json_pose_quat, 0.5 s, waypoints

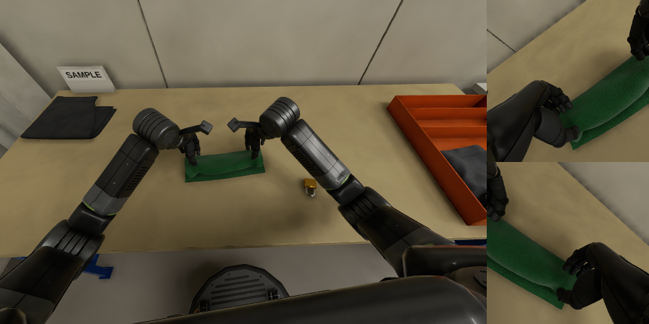R 488 -98 76, -15 10 -98, 99 9 -14, 32, tips 15 23 124, 21 70 125, 4 70 125, -12 71 121, -28 72 110. L 488 87 76, -14 -11 -98, -99 8 14, 32, tips 15 -23 124, 21 -70 125, 4 -71 125, -12 -71 122, -27 -72 109. Base. Head -8 52. Camera 81 -10 586, 58 -9 -81, -14 -99 0
{"right": {"position": [0.488, -0.098, 0.076], "rotation": [0.090, -0.675, -0.732, 0.013], "gripper": 0.032, "thumb": [0.015, 0.023, 0.124], "index": [0.021, 0.070, 0.125], "middle": [0.004, 0.070, 0.125], "ring": [-0.012, 0.071, 0.121], "little": [-0.028, 0.072, 0.110]}, "left": {"position": [0.488, 0.087, 0.076], "rotation": [0.089, 0.677, -0.731, -0.010], "gripper": 0.032, "thumb": [0.015, -0.023, 0.124], "index": [0.021, -0.070, 0.125], "middle": [0.004, -0.071, 0.125], "ring": [-0.012, -0.071, 0.122], "little": [-0.027, -0.072, 0.109]}, "base": [0.000, 0.000, 0.000], "head": [-0.140, 0.909]}

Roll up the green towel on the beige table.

{"right": {"position": [0.516, -0.096, 0.050], "rotation": [0.226, -0.660, -0.703, 0.135], "index": [0.021, 0.071, 0.125], "little": [-0.028, 0.073, 0.110]}, "left": {"position": [0.516, 0.085, 0.049], "rotation": [0.224, 0.662, -0.702, -0.133], "ring": [-0.012, -0.071, 0.121]}}
